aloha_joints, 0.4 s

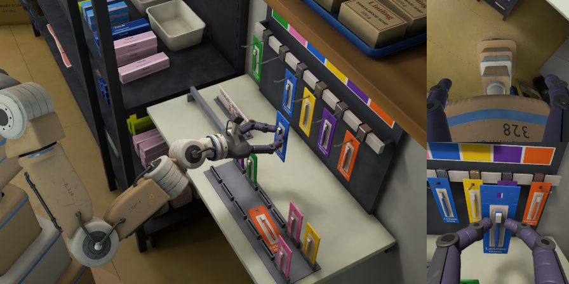R joints -24 34 38 114 -2 -35 132, 383 -678 249, 79 -58 -18, -59 -81 0, 15, tips 0 -16 146, 0 16 147. L joints 161 -15 -120 82 -35 73 -63, 284 -26 437, 0 0 -100, 0 -100 0, 126, tips 0 75 146, 0 -74 147. Torso joints 606. Base. Camera -442 -917 1124, 61 30 -73, 45 -89 1
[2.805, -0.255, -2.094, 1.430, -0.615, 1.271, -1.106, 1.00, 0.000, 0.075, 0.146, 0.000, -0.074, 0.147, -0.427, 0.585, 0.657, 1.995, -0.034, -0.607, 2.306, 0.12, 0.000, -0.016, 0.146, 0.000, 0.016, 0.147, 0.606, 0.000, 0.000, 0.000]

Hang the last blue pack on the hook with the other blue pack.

[2.806, -0.255, -2.092, 1.429, -0.615, 1.271, -1.105, 1.00, 0.000, 0.075, 0.146, 0.000, -0.074, 0.147, -0.134, 0.479, 0.318, 2.005, 0.284, -0.766, 1.937, 0.00, 0.000, -0.012, 0.145, 0.000, 0.010, 0.145, 0.606, 0.000, 0.000, 0.000]
